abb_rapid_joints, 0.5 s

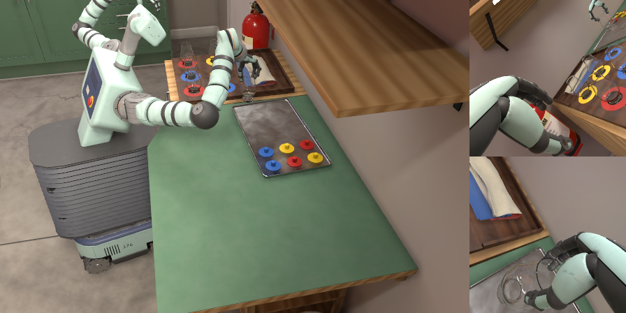R joints 113 86 -45 106 124 -111 75, 597 -259 162, 0 -1 -100, 99 17 0, 41, tips 13 10 104, 17 63 105, 3 64 105. L joints 145 143 -70 117 163 -89 9, 396 387 222, 34 -25 -91, -73 53 -42, 52, tips 13 -7 105, 18 -71 106, 4 -72 106. Torso joints 30. Base. Camera 3 -1502 943, 30 70 -65, 92 -40 0
T_ROB_R: MoveAbsJ [113.4,86.2,-44.8,105.7,124.0,-110.8,74.7], vmax, fine, tool0;
T_ROB_R: g_MoveTo 41.0;
T_ROB_R: Set_thumb [12.6,10.0,104.3];
T_ROB_R: Set_index [17.4,63.1,105.2];
T_ROB_R: Set_middle [3.3,64.1,105.1];
T_ROB_L: MoveAbsJ [144.9,142.7,-70.3,117.3,162.5,-88.7,9.4], vmax, fine, tool0;
T_ROB_L: g_MoveTo 51.8;
T_ROB_L: Set_thumb [12.5,-7.1,104.6];
T_ROB_L: Set_index [17.9,-71.4,105.9];
T_ROB_L: Set_middle [3.5,-71.6,105.6];
Set_torso [30.0];
Set_base [0.0,0.0,0.0];

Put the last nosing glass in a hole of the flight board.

T_ROB_R: MoveAbsJ [122.9,76.1,-51.6,110.7,124.6,-115.7,92.5], vmax, fine, tool0;
T_ROB_R: g_MoveTo 25.9;
T_ROB_R: Set_thumb [13.6,25.0,102.5];
T_ROB_R: Set_index [16.9,53.5,103.5];
T_ROB_R: Set_middle [3.6,59.5,104.1];
T_ROB_L: g_MoveTo 51.9;
T_ROB_L: Set_thumb [12.6,-6.8,104.6];
T_ROB_L: Set_index [17.9,-71.5,105.9];
T_ROB_L: Set_middle [3.6,-71.8,105.6];
Set_base [0.0,-0.1,0.0];
